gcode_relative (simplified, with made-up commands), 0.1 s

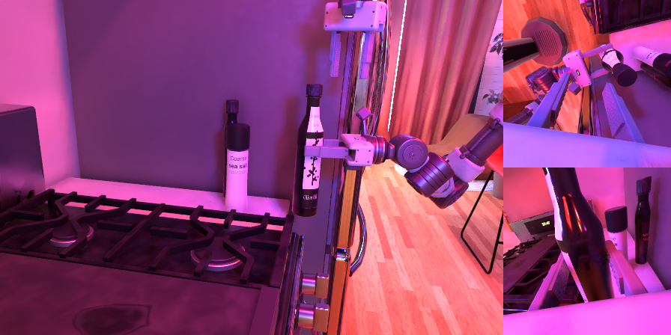R 606 -56 193, 99 16 0, 16 -99 0, 54. L 528 -45 351, 0 0 -100, 89 -45 0, 53. Camera 574 792 405, 17 -94 -30, -98 -18 4

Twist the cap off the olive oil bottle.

T1 G91 G1 X-15.9 Y2.9 Z-8.3 A0.1 B0.1 C2.8 S42.0
T2 G91 G1 X0.2 Y-1.1 Z-6.6
